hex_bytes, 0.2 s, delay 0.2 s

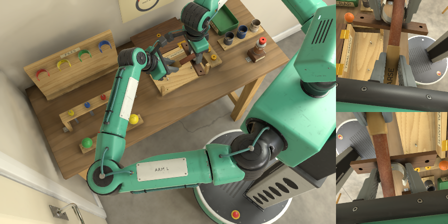R 104 989 649, 8 100 -1, -42 4 91, 47. L 23 997 605, 64 70 31, 39 5 -92, 21. Base. Camera 1261, 0 92 39, 100 0 0

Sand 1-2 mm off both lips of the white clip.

7F1807800800800800A099877F18BA800800800FFF800800800
